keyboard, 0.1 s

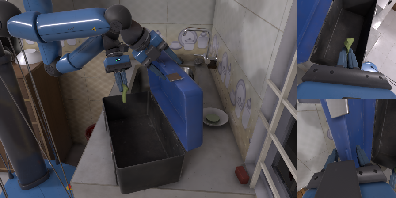R 67 301 684, 67 72 19, -69 70 -19, 58. L -97 428 778, 24 81 -53, -92 1 -40, 8. Camera 616, 0 52 85, 100 0 0

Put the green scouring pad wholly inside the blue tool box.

R> x1 L> x2
